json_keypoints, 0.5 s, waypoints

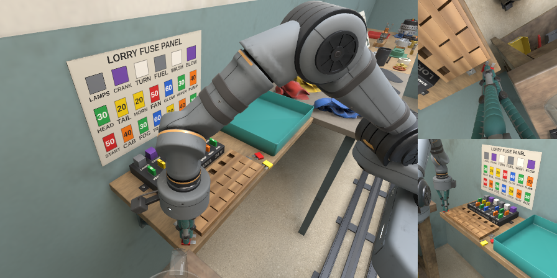R 486 318 20, 1 0 -100, -97 -24 -1, 2. Base. Camera 265 519 542, 50 -62 -61, -76 -65 3
{"arm": {"points": [485.5, 317.5, 140.0, 496.7, 320.4, 20.1, 475.5, 315.2, 19.9]}, "base": [0.0, 0.0, 0.000]}

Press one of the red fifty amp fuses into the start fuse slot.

{"arm": {"points": [493.4, 324.6, 169.0, 521.1, 342.6, 49.3, 467.1, 308.2, 48.8]}, "base": [0.0, -0.5, 0.000]}
